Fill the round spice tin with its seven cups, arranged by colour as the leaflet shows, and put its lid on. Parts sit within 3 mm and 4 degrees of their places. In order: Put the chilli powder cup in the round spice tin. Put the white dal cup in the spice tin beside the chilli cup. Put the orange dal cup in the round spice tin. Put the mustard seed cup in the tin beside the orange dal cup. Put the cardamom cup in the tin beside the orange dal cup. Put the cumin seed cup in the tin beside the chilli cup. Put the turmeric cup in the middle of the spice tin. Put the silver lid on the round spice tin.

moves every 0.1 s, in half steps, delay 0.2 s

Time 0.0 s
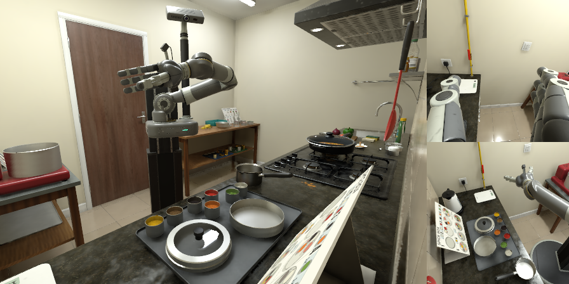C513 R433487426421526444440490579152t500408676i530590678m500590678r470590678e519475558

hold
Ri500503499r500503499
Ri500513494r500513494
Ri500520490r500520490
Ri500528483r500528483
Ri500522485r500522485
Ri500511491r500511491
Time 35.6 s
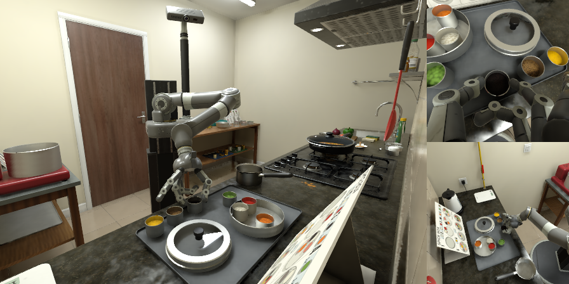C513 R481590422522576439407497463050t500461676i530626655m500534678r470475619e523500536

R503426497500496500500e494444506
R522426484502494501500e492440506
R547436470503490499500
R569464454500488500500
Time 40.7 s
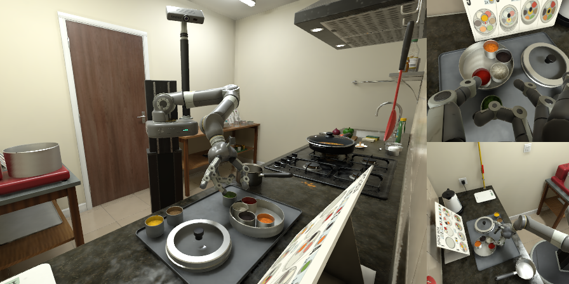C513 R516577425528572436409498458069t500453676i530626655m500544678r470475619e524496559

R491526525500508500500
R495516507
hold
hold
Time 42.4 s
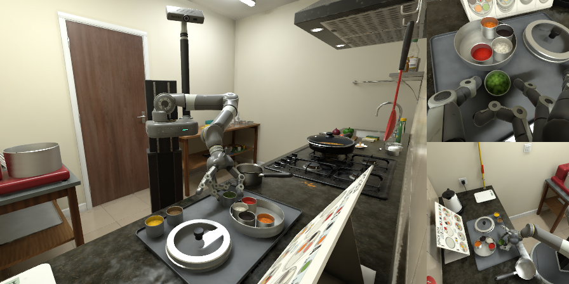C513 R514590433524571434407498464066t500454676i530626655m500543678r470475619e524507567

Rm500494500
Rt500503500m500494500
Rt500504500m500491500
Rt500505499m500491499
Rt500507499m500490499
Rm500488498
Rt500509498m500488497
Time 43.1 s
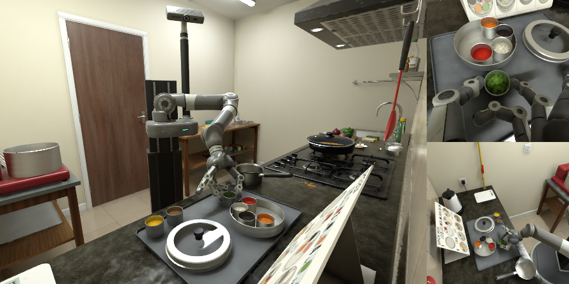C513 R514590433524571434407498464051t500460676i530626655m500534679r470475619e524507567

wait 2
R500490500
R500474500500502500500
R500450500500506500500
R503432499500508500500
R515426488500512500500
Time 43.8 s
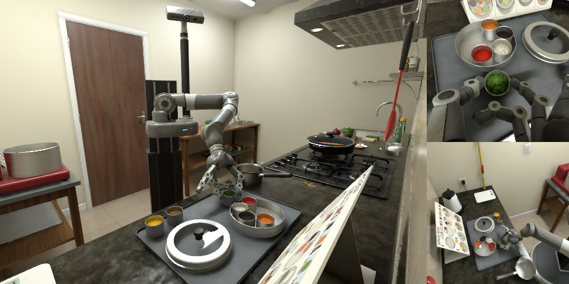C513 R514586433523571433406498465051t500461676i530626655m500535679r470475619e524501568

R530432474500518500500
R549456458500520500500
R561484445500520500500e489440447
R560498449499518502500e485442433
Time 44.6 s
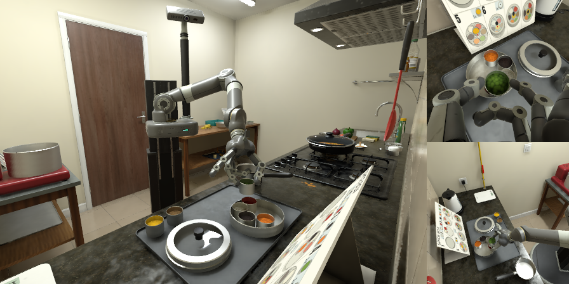C513 R530570418507571430401498488051t500461676i530626655m500535679r470475619e519476554

R557502452500518500500
R553510451500520500500
R552520454498520499500
R538526469498516499500
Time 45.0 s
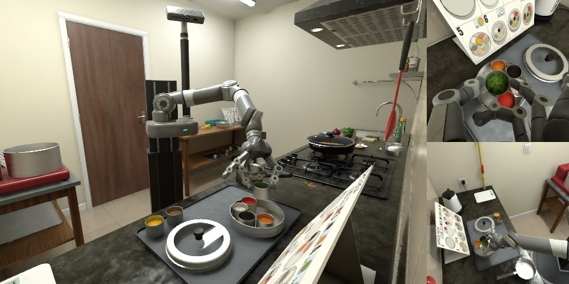C513 R542571409498571429400497500051t500461676i530626655m500535679r470475619e525499550

R520526486499510497500
R506514496499504497500
R498504499
hold
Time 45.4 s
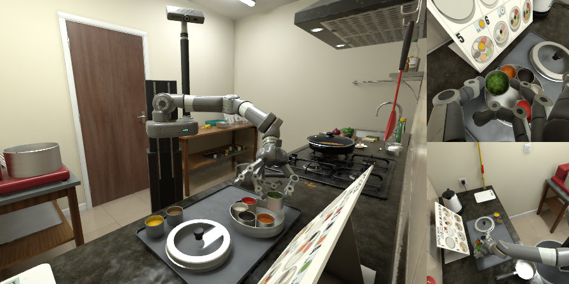C513 R549576403490571430401498511051t500461676i530626655m500535679r470475619e525511544

R500500500
hold
R500504500
R500512500
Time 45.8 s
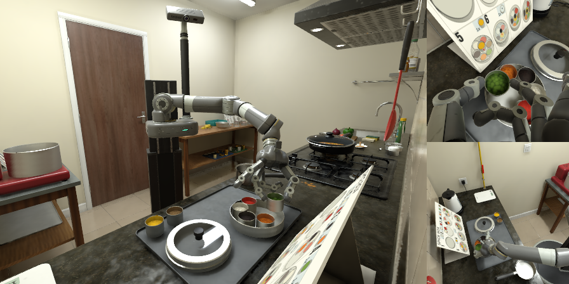C513 R549576403491570430401498511051t500461676i530626655m500535679r470475619e525511544

R500520500
R500522500
R500526500
R500530500
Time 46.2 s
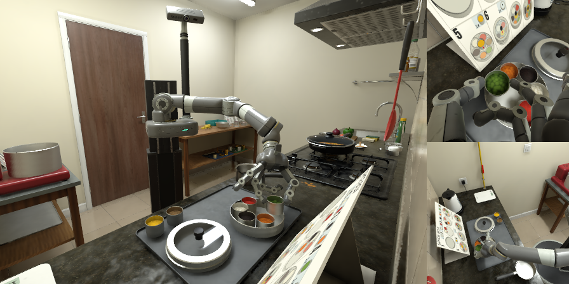C513 R549580403490570430401498511051t500461676i530626655m500535679r470475619e524513544

R500530500
R500526500
R500516500
hold
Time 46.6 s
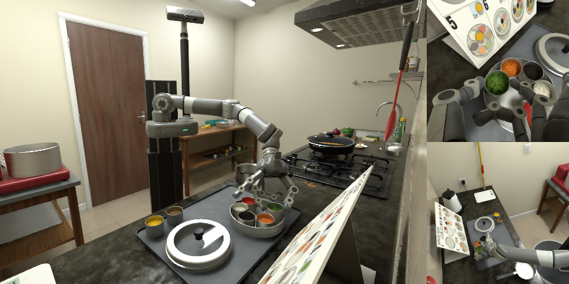C513 R549587403491570430401498511051t500461676i530626655m500535679r470475619e524517543

hold
Rt500496500m500504500
Rt500489500m500510500
Rt500484499m500510500
Rt500489500m500510500
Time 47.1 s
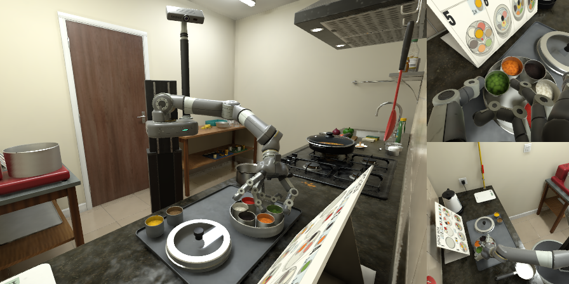C513 R549587403491570430401498511054t500459676i530626655m500536679r470475619e524517543

Rt500499500m500504500
Rt500504500m500500499
Rt500505500
hold
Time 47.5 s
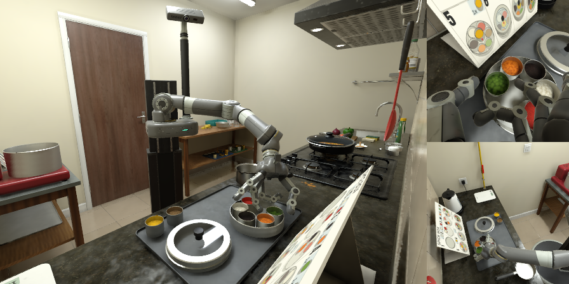C513 R549587403491570430401498511074t500449676i530626655m500546679r470475619e524517543

hold
hold
R500488500
R496474501502498501500
R483454500502494501500
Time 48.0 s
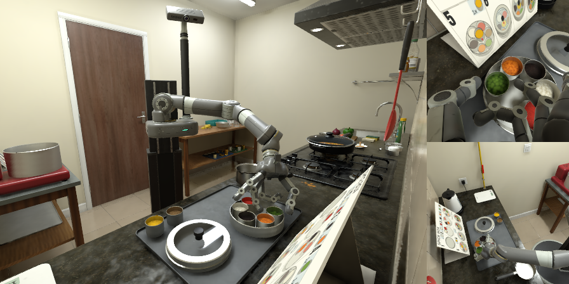C513 R549586403491570430401498511069t500452676i530626655m500544678r470475619e524517543

R461446501500492500500e504440514
R434462502500492500500e501434515
R408486502500492500500
R396498502500494500500
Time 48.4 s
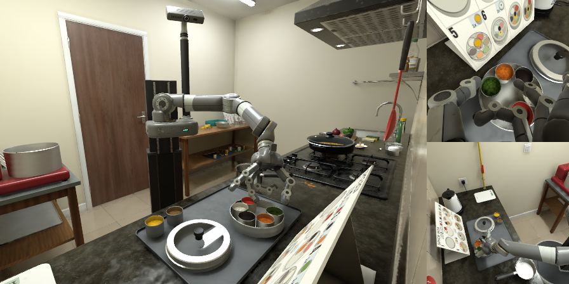C513 R541577403494571430400498506069t500452676i530626655m500544678r470475619e525504545

R395500504500494500500
R409500505500494500500e473400463
R422500505e478438471
R427504504501496503500e498498493
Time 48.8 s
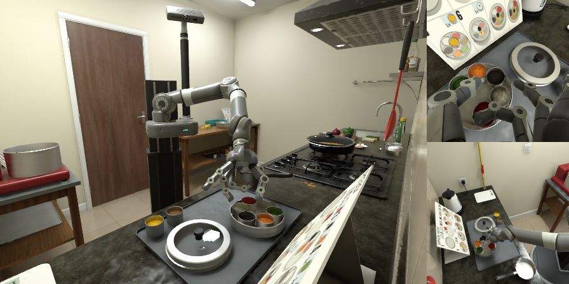C513 R519577403499570429400498500069t500453676i530626655m500544678r470475619e520481540

R416502503501494503500e515544512
R406500503500494500500e516558508
R398498502500494500500
R396498502500492500500
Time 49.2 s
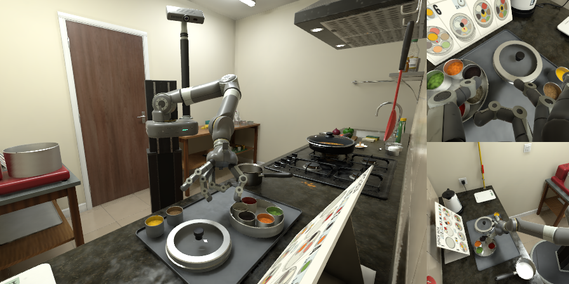C513 R501577404500571429400498497069t500453676i530626655m500544678r470475619e522487540

R396500502500492500500
R398502503498492499500
R406510503500492500500
R419516502500494500500
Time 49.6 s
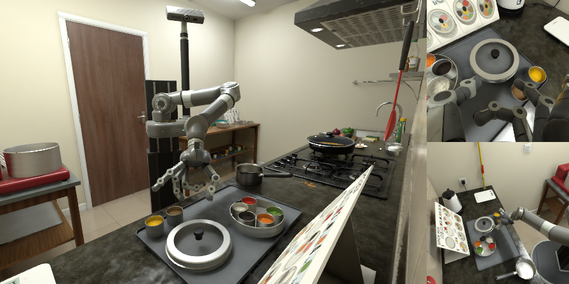C513 R478577405505571429400498491069t500453676i530626655m500544678r470475619e522495534

R449522501500496500500
R476524502
R491514501
R496504501500500500500
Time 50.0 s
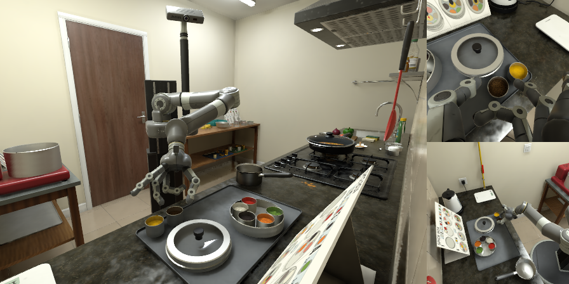C513 R466581405507571430401498487069t500453676i530626655m500545678r470475619e521501526

R500500500
hold
hold
hold
R500508500
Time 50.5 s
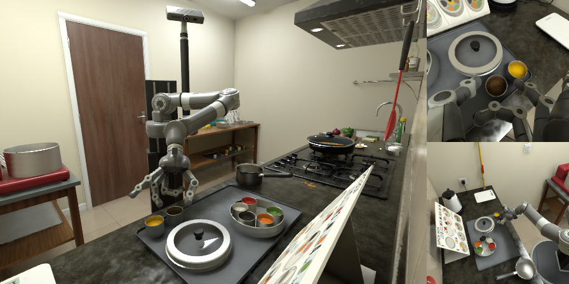C513 R466582405507571430401498487069t500453676i530626655m500545678r470475619e521502526

R500518500
R500526500
R500530500
R500528500
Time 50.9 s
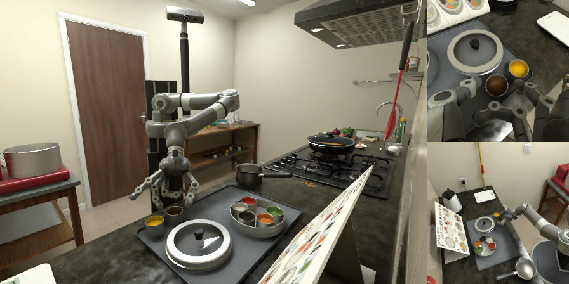C513 R466586405507571430401498487069t500453676i530626655m500545678r470475619e521505525

R500520500
R500510500
hold
hold
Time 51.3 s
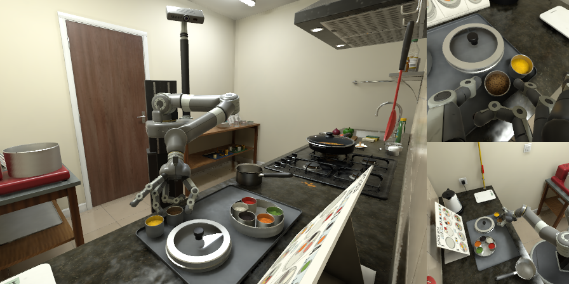C513 R466590405507571429401498487069t500453676i530626655m500545678r470475619e521508525

Rt500509500m500491500
R500500500
Rm500491500
Rm500494500
Rt500503500m500494500
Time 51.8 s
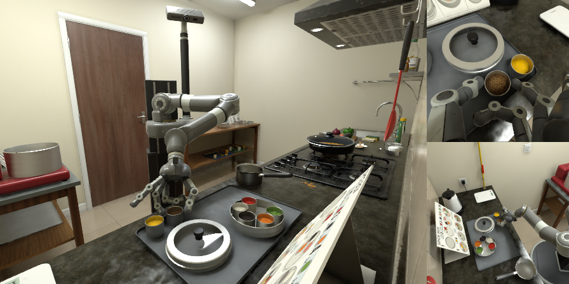C513 R466590405507571430401498487053t500460676i530626655m500536678r470475619e521508525

Rt500504500m500492500
Rt500505500m500491500
Rt500506499m500490499
Rt500507499m500488498
Rt500508498
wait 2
R500488500500498500500e502498501
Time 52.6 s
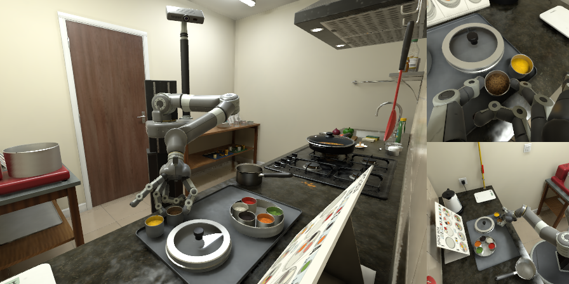C513 R466590405507571429401497487051t500461676i530626655m500535679r470475619e521508525

R500470500500496500500
R498442499500494500500
R502420501500492500500
R530424504501488498500
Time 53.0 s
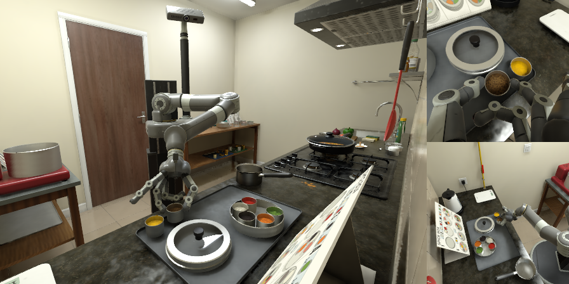C513 R466583405509570430401497485051t500461676i530626655m500535679r470475619e521504525

R563442509501484498500
R589468512500484500500e509474548
R602488512500484500500e513492555
R605498513500486500500e509496552
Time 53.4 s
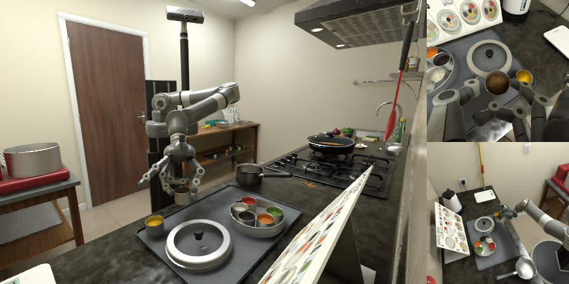C513 R478571407517571431403498474051t500461676i530626655m500535679r470475619e521493532

R603500515500486500500e508498549
R605500515500484500500
R605500513500484500500
R605498513500484500500
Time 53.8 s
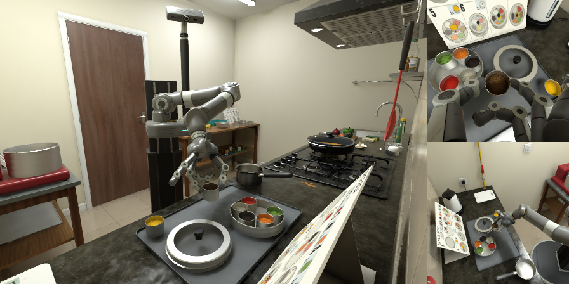C513 R502570410524571434407497463051t500461676i530626655m500535679r470475619e523493543

R605498513501484498500
R605500515501484498500e503504527
R603502515498484499500
R595510514498484499500
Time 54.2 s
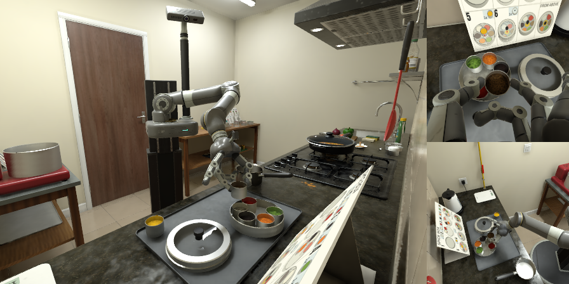C513 R525570413532571437412498453051t500461676i530626655m500535679r470475619e524492549

R581520511500486500500
R549526504500490500500
R522526503501492498500
R506516502
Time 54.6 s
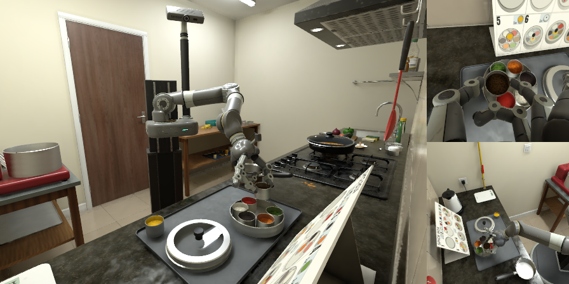C513 R543574416538571440417497444051t500461676i530626655m500535679r470475619e524495551

hold
hold
hold
hold
R498498499
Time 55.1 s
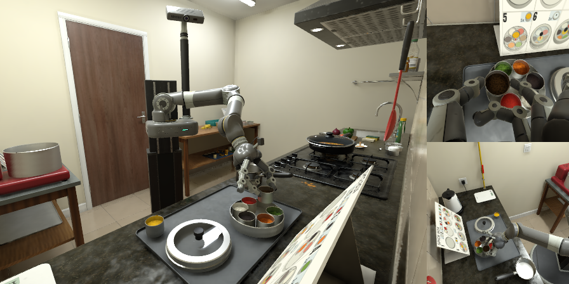C513 R544576416540571441418498442051t500461676i530626655m500535679r470475619e524496550

hold
R498498499
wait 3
R500508500
R500516500
R500520500
